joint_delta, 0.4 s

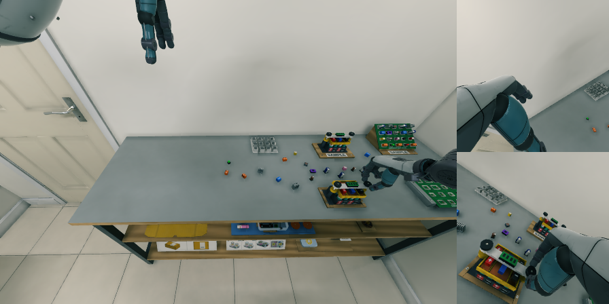R joints 57 97 -61 114 64 -32 35, 554 -565 113, 0 0 -100, 100 0 0, 9, tips 20 37 154, 24 79 155, 9 55 88. L joints 110 42 -50 113 69 -111 57, 656 159 553, 0 0 -100, -100 0 0, 119, tips 21 14 152, 30 -130 154, 6 -130 154. Torso joints 498. Base. Camera 186 -2 648, 72 -1 -70, -2 -100 0

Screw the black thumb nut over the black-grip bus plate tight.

R500500500500500499500503t488500500i513500500m500500500 B500500500
